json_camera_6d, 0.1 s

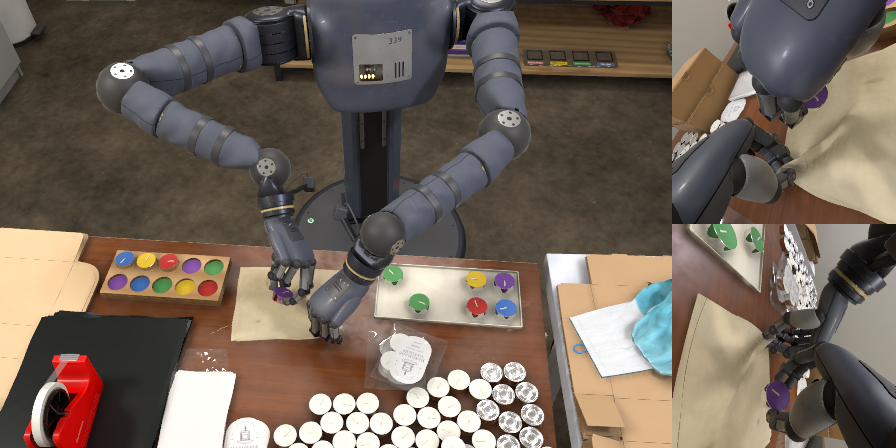R -95 121 1190, -32 88 36, 72 47 -50, 31, tips 15 23 124, 24 70 125, 7 68 125, -10 42 57, -22 41 52. L -9 181 1189, 5 65 75, 83 -44 33, 0, tips 16 -42 122, 21 -58 125, 4 -56 125, -13 -52 121, -28 -54 109. Base. Camera 1032, -5 -65 -76
{"right": {"position": [-0.095, 0.121, 1.190], "rotation": [0.611, -0.095, 0.786, 0.723, 0.473, -0.504], "gripper": 0.031, "thumb": [0.015, 0.023, 0.124], "index": [0.024, 0.070, 0.125], "middle": [0.007, 0.068, 0.125], "ring": [-0.010, 0.042, 0.057], "little": [-0.022, 0.041, 0.052]}, "left": {"position": [-0.009, 0.181, 1.189], "rotation": [-0.549, -0.612, 0.569, 0.834, -0.444, 0.327], "gripper": 0.000, "thumb": [0.016, -0.042, 0.122], "index": [0.021, -0.058, 0.125], "middle": [0.004, -0.056, 0.125], "ring": [-0.013, -0.052, 0.121], "little": [-0.028, -0.054, 0.109]}, "base": [0.000, 0.000, 0.000]}

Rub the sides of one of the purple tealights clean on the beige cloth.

{"right": {"position": [-0.078, 0.122, 1.193], "rotation": [0.522, 0.032, 0.852, 0.753, 0.451, -0.478], "gripper": 0.016, "thumb": [0.015, 0.031, 0.122], "index": [0.023, 0.066, 0.124], "middle": [0.006, 0.065, 0.124], "ring": [-0.011, 0.042, 0.057], "little": [-0.021, 0.041, 0.052]}, "left": {"position": [-0.009, 0.182, 1.190], "rotation": [-0.549, -0.612, 0.569, 0.834, -0.445, 0.326], "gripper": 0.000, "thumb": [0.017, -0.053, 0.118], "index": [0.020, -0.050, 0.122], "middle": [0.004, -0.052, 0.123], "ring": [-0.013, -0.052, 0.121], "little": [-0.028, -0.054, 0.109]}, "base": [0.000, 0.000, 0.000]}
